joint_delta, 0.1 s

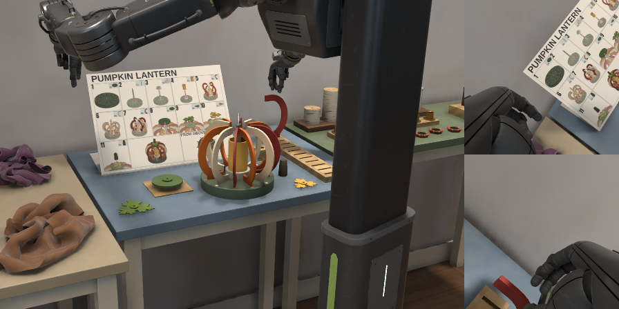R joints 44 61 -71 94 27 -49 70, 542 -352 988, 3 -1 -100, 96 -26 3, 19, tips 13 24 105, 20 55 105, 5 55 105, -8 34 55, -18 33 50. L joints 43 57 -40 85 79 -60 -21, 574 333 1111, 0 0 -100, -82 57 0, 45, tips 13 0 104, 13 -79 105, 6 -37 62, -8 -34 55, -18 -32 50. Torso joints 930. Base. Camera -823 1020 1472, 71 -61 -35, -65 -76 1

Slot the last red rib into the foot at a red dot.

R502494497488514503489501t500500500i500500500m500500500r500500501l501500500 L500500500500500500500501t500500500i500500500m500500500r500500500l500500499
